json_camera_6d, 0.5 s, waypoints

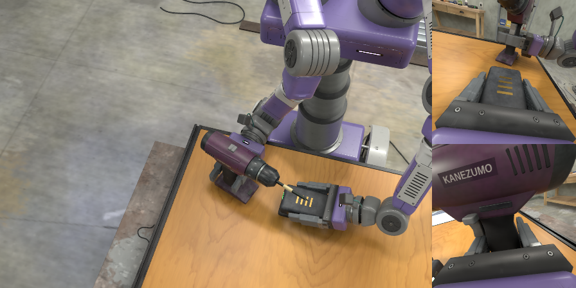R 21 90 1211, -52 75 -40, -85 -41 34, 52. L 203 142 1217, -89 -9 45, 31 -84 45, 76. Camera 1196, -7 -50 -86
{"right": {"position": [0.021, 0.090, 1.211], "rotation": [-0.090, -0.514, -0.853, -0.849, -0.408, 0.336], "gripper": 0.052}, "left": {"position": [0.203, 0.142, 1.217], "rotation": [-0.336, -0.542, -0.770, 0.314, -0.836, 0.451], "gripper": 0.076}}

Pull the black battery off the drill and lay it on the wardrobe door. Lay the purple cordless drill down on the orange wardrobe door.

{"right": {"position": [0.020, 0.092, 1.215], "rotation": [-0.098, -0.519, -0.849, -0.847, -0.403, 0.345], "gripper": 0.092}, "left": {"position": [0.204, 0.141, 1.217], "rotation": [-0.336, -0.542, -0.770, 0.314, -0.836, 0.451], "gripper": 0.094}}
